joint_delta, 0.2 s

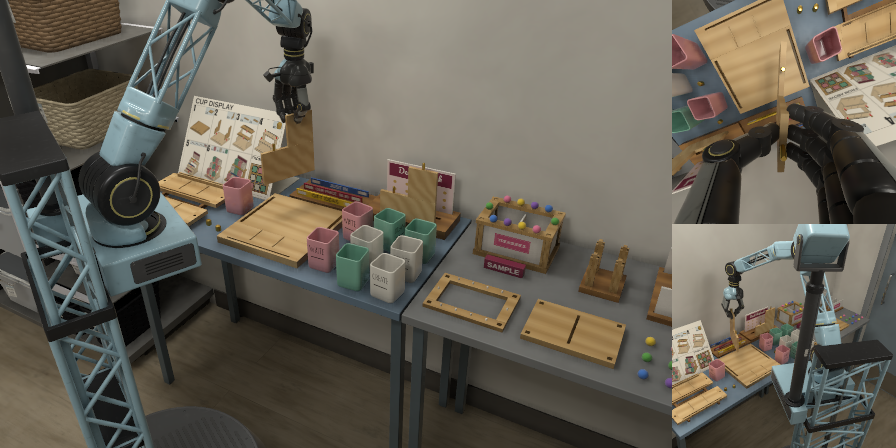R joints -6 33 30 94 -14 58 -54, 663 334 335, -4 5 -100, -6 100 5, 4, tips 0 -16 175, 30 12 178, 0 11 178, -30 11 178. Torso joints 597. Base. Camera -137 -1249 1020, 43 74 -52, 85 -52 -3

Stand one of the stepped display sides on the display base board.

R489486531539500488462496t500522488i500486494m500487494r500488494 B500500500
